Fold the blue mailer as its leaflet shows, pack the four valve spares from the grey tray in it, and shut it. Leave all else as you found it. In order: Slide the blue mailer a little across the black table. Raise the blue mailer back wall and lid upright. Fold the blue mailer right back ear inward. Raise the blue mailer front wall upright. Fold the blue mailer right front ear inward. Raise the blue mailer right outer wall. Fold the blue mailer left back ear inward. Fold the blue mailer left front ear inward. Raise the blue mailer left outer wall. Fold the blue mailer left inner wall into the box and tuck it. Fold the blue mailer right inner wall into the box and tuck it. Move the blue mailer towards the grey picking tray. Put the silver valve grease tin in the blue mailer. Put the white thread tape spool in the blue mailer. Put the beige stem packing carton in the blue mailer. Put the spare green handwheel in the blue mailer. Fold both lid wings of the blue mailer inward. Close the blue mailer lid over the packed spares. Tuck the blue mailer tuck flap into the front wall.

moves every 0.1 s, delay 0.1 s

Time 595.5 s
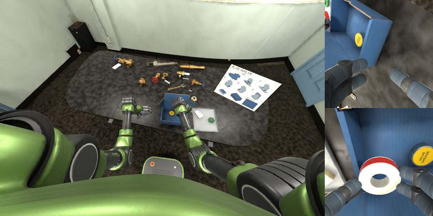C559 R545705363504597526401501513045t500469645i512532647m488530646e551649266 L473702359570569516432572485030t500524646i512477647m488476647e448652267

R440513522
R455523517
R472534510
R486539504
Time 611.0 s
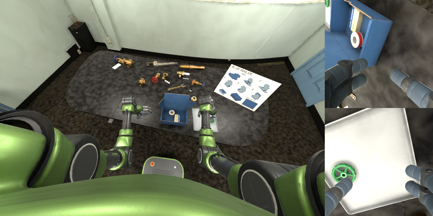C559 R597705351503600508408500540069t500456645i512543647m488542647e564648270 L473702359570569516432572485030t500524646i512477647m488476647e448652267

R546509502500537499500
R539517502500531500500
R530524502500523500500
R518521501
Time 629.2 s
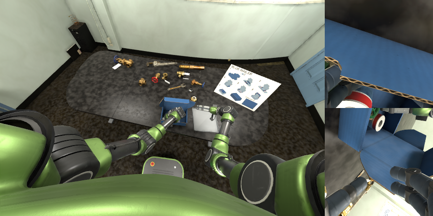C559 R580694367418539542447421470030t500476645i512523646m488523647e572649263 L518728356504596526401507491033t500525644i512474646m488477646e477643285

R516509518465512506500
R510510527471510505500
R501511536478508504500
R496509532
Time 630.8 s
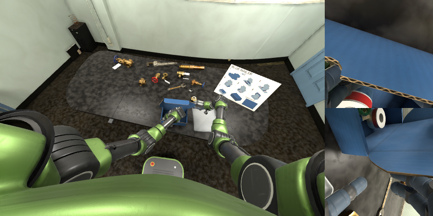C559 R573703375420550535453413516030t500476645i512523646m488523647e576641281 L518728356504596526401507491033t500525644i512474646m488477646e477643284

R482502468
R474501473i500501501
R467501479
R463501488i500504502
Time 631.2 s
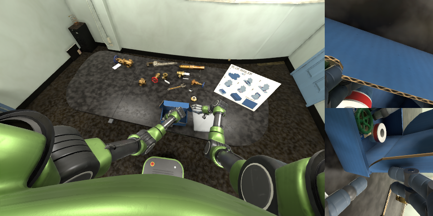C559 R566704367421550535453413516029t500476645i512520646m488523647e570647271 L518728356504597526401507492033t500525644i512475646m488477646e477643285

R463500496
R472500500
R486500501i500503501m500501500
R509501500i500500499m500505501
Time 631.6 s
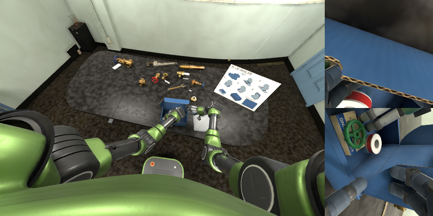C559 R557704366420550535453413516029t500476645i512524647m488519646e567648268 L518728356504596526401507491033t500525644i512475646m488477646e477643285

R531500500i500499499
R548498504m500506501
R555495508498501501500m500502500
R546488511491507504500m500499500
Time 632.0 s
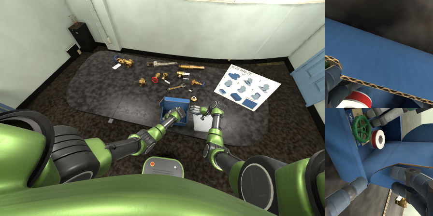C559 R569704367420549535453413516031t500476645i512523646m488524647e572646272 L518728356504596526401507492032t500525644i512475646m488477646e478643285

R532481513483513508500m500499500 Li500502500
R517474513477518511500m500499500
R508470514474520512500
R504468514473520513500
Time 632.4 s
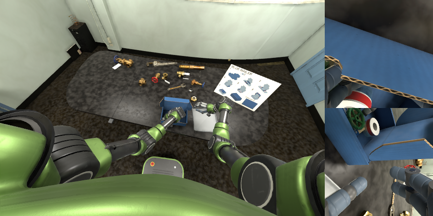C559 R577698370421548537465414537030t500476645i512523646m488523647e577643278 L518728356504597526401507492032t500525644i512475646m488477646e477643285

R502469513474519512500
R501477509481514509500
hold
hold
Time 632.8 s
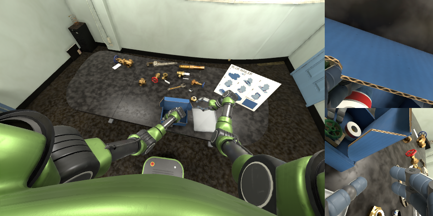C559 R578689374423549540485424563030t500476645i512523646m488523647e581638286 L518728356504597526401507491032t500525644i512475646m488477646e477643285

hold
hold
hold
Rt500496500i500505500m500504500 L496486498503500499500
Rt500488500i500513500m500512500 L493462498507500498500t500502501i500499501m500497501
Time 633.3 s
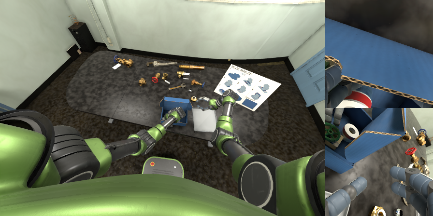C559 R578688374422549540486425565030t500476645i512523646m488523647e581638286 L518728356504596526401507492032t500525644i512475646m488477646e477643285

Rt500488500 L487443499509500497500t500508501i500493501m500491501
R499498498500500500500 L479436500509500493500t500511501i500489501m500488501
L465446501501499482500t500510500
L452459505493498470500t500506500i500494500
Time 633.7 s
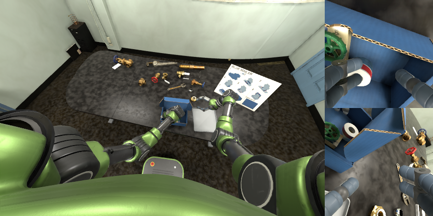C559 R578688373422548540487425565054t500464645i512535646m488535647e580638285 L512711356511594533401515492050t500534645i512467647m488467647e466649274

L441471508487498461500
L435478511485499457500
L438481516485498455500
L446480523485496456500
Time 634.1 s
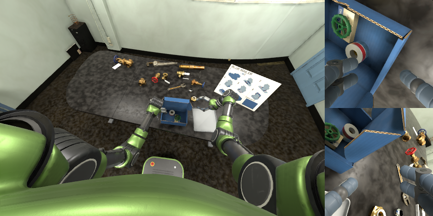C560 R578688373422549540486425565055t500463645i512535646m488535647e581637285 L495703359551584519417554484055t500536645i512465647m488465647e454651269

L461477535483489461500
R498500499 L476473546481483466500
R490500500 L490471556478478470500
R480500502 L502471558478477474500
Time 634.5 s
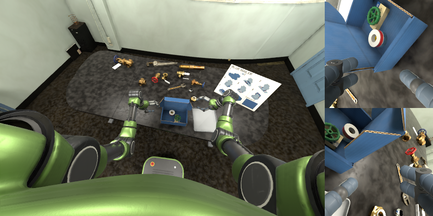C559 R578688374422549540486425565055t500463645i512535646m488535647e581638285 L486695372578560515449576460055t500536645i512464647m488465647e449648284

R473500502 L516476545482482481500
R471499502 L527483527488489488500
R479499501 L525490511
hold
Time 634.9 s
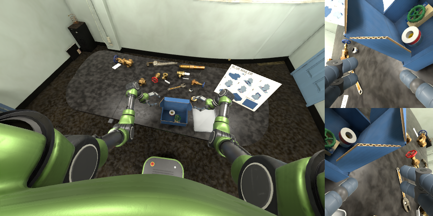C560 R570689374422549540486425565055t500463645i512535646m488535647e578639284 L492689383585549518469575442055t500536645i512464647m488465647e449643295

R495499499 L507498500
hold
hold
hold
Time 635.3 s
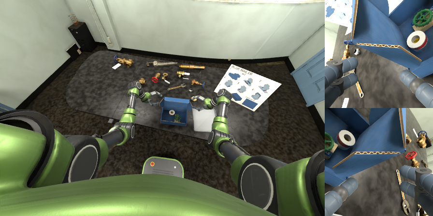C560 R568688375422549540486425565055t500463645i512535646m488535647e576640284 L494688384585549519470575441055t500536645i512464647m488465647e450642297

hold
hold
R500499498 L499499498
hold
R500499498
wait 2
R490499503 L511499501
R480498506500501500500 L522499503
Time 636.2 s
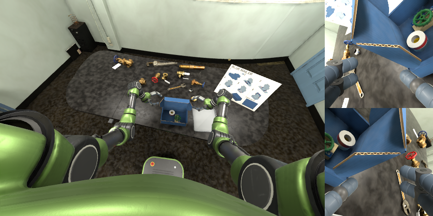C560 R568688374422549540486425565055t500463645i512535646m488535647e576640283 L494688384585549519470575441055t500536645i512464647m488465647e450642297

R474498507 L528498502
R474499503 L526499499
R478500496501500500500 L521500491501501500500
R481501489502499499500 L515501484502501500500
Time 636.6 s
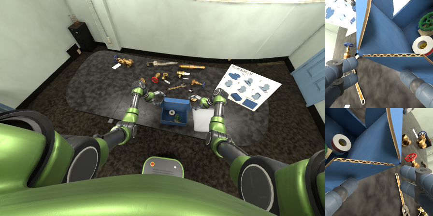C560 R560688376423549541487425565055t500463645i512535646m488535647e573641283 L503688384585549519470575441055t500537645i512464647m488465647e453641298

R485503480503499498500 L508503477504502500500
R488505473505497497500 L503505472506503501500
R490507470509495495500 L501507469510505502500
R492508471513492493500 L500508469514508504500
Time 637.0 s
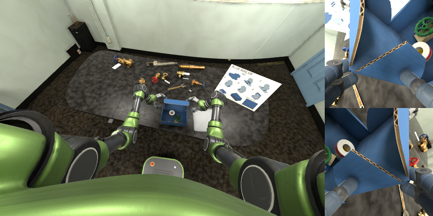C560 R556690369423549541482422561055t500463645i512536646m488535647e569645274 L505690377585549519467578447055t500537645i512464647m488465647e453645289

R492510472516490490500 L500510471518510505500
R492512473518489489500t500501500 L501511472520511506500
R492514475518488488500 L501513474521511506500
R492515476519488488500i500498500 L501515475521512507500
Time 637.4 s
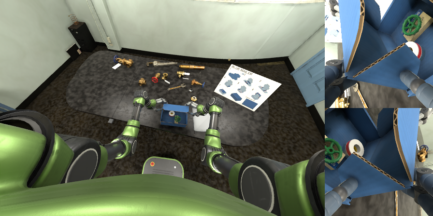C559 R554693361424551541467416543055t500463645i512537646m488535647e565650263 L505693368584550519457584468055t500537645i512464647m488465647e452650277

R492517477519488488500t500501501 L501517476522512507500
R493518479519488488500 L501518478522512507500t500499501
R493520480519488488500 L501520479521512507500i500501499
R494520482518488488500 L501520482520512507500
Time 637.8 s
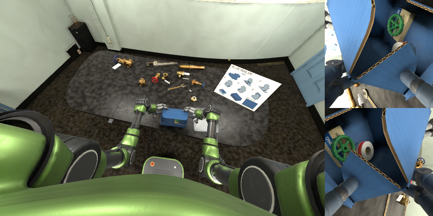C559 R552698356425552542453414523055t500464646i512536646m488535647e562652254 L505698362583552520449585491055t500537646i512464647m488465647e451652269

R495515487513491491500i500498501 L501515487515509505500
R497509493 Li500501500
Rt500501499
Ri500498500
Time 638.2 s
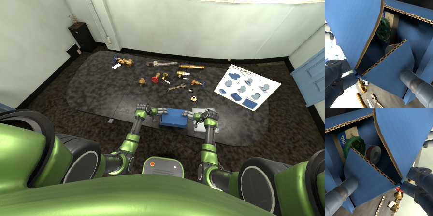C559 R551703352426553542444417506055t500463646i512536647m488535647e560653247 L505703359582553520444583509055t500537646i512464646m488465647e450653261

Rt500501499 Lt500499499
L500500499
R501498498i500498499
R508490495 L497497501499501505500
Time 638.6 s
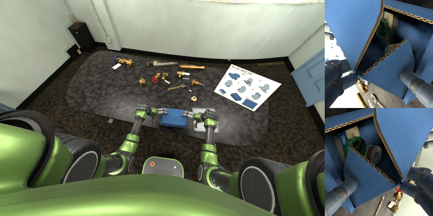C559 R551703352426553542444417506055t500463645i512536647m488535647e560653246 L505703358582553521444582509055t500537645i512464646m488465647e450653261

R515480490499501500500 L494494503497503510500
R515472483493508503500 L494494505496502512500
R510469476486515507500i500501500 L495496504496501512500i500504500
R503468471479521510500 L496498503496499510500
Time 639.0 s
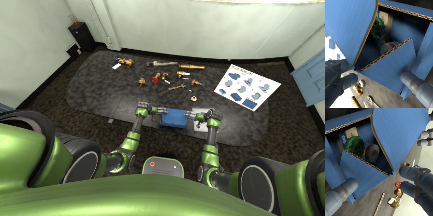C559 R555696348428554544447417515054t500464645i512534646m488535647e559653243 L504702359576563517436576508056t500536645i512463647m488465647e451652265

R498469469476524512500 L498499503496498510500i500504500
R490474472475525513500t500499500 L498501503495497509500
R481481478475526514500 L499503503494497509500i500503500
R468493488477527515500 L500505503494496509500
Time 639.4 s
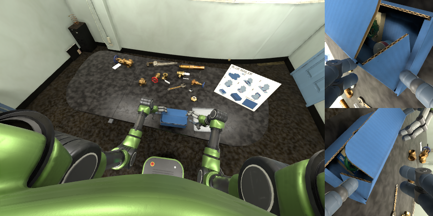C559 R553687339433556549468419549055t500463645i512535646m488535647e558653240 L503702361569571515428570502055t500536645i512464647m488465647e453651269

R458503497478527516500 L501506503493495508500
R454512503481525514500 L500507504493494508500
R457518506485521512500 L500507504493494508500
R464523508490514508500 L501508504493494508500i500504500
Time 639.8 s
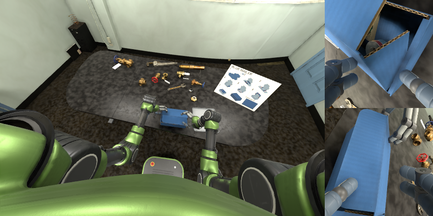C559 R540690340439557554496429571055t500463645i512535646m488535647e558653237 L503704362562578513423563492055t500536645i512464647m488465647e455650274

R472527509 L501507504494494507500
R477526510 L501506504495494505500
R480525511 L501506502496496504500
R484522513t500500501 L500505500
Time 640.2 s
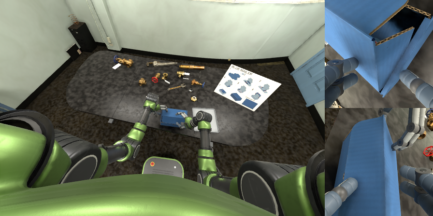C559 R532698343440558555504433574055t500463645i512535646m488535647e558653239 L503707363556582512420557484054t500536645i512465647m488465647e457649278

R489519514t500501501 L500504498499499501500
R493515511 L500504497
R496510506 L500505496i500502500
R498506503 L500506496
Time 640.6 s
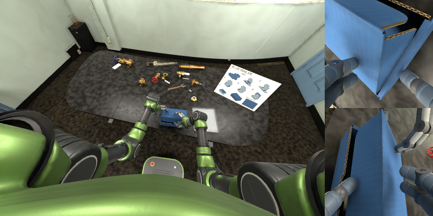C559 R529703346440558555504433574056t500462646i512535646m488535647e558653242 L503708363555583512419556482054t500536645i512466647m488465647e457649278

R499504500t500502500 L499506495i500501500
R500502499 L499507495
R500501497t500503499 L500508494
R499500496t500504499 L500509494
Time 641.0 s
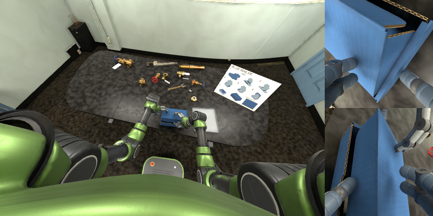C559 R529705346440558555504433574056t500462646i512535646m488535647e558653242 L503710362555582512420557482055t500536645i512464647m488465647e457649277

R500499496 L500509494
R500499497 L500507495
Li500504499
Rt500504500
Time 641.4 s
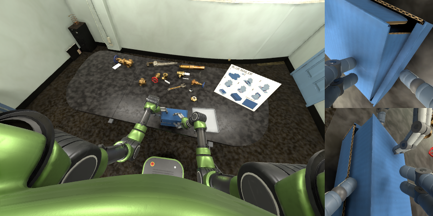C559 R529705345440558555504433574056t500462645i512535646m488535647e558653241 L503711361556582512420557482056t500536645i512462647m488465647e457650277

R500498500
Rt500505499 Li500506500
hold
R500498499 Li500507500
R503497491 Li500508500
R505497483499500501500t500504500
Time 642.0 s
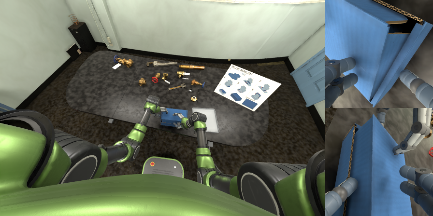C559 R529705345440558555504433574054t500463645i512535646m488535647e558653241 L503712361556582512420557482056t500536645i512462646m488465647e457650277

R504500479493505507500 Li500508500
R501505480488511512500t500499501 L500502498i500508500
R499512484487513512500t500497500 L500503497500500501500i500508500
R498517488489510510500t500497500 L500505496500499501500
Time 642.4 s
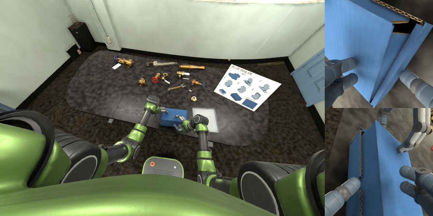C559 R529706339439557555516441579052t500466645i512535646m488535647e558653237 L503712361555582512420557482055t500536645i512464647m488465647e457650277

R498521491493506506500 L500507496
R498522493 L500509496
R499522494 L500510496
R499520495 L499509496
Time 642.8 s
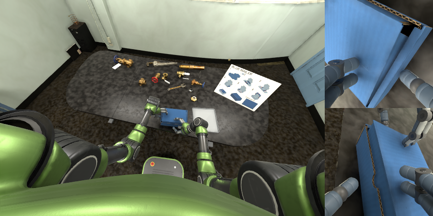C559 R529713336439557555524447582055t500464645i512535646m488537647e558653236 L503715360555583512419556481053t500536645i512468647m488465647e457650276

R500514496 L499506497i500503499
R500508498 Li500501499
Li500496500
R500502499m500496499 Li500494500
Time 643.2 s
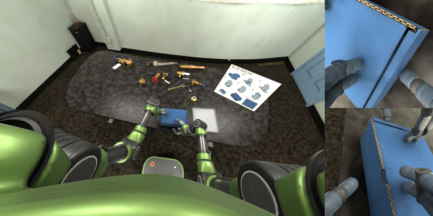C559 R529716336439557555524447581056t500464645i512535646m488538647e558653236 L503716359555583512419556481052t500536645i512470646m488465647e457650275

hold
Rm500495499
Rm500494500
hold
R502493497m500493500 L498492500
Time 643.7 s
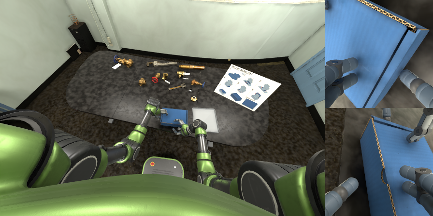C559 R529716336439557555524447581055t500464645i512535646m488538647e558653236 L503716359555583512419556481054t500536645i512465646m488465647e457650275

R505480494 L494479500
R513469491501499499500 L487470499501499499500
R524465490505496496500m500501500 L479467497501497498500
R536469490508493493500m500503500 L471470495501495497500
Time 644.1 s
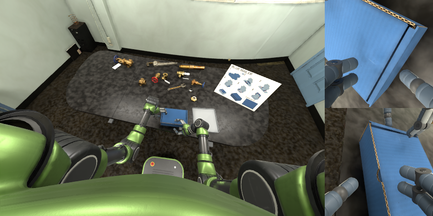C559 R533709334439558555522446581052t500464645i512535646m488532646e557653233 L500709359555582513420557481054t500536645i512465646m488465647e455650273

R548474490512489490500m500504500 L464475493501494495500
R557479491514487487500 L459479492502493494500
R562482490515485486500 L457482491502492494500
R564482490516485486500 L456483491502491494500
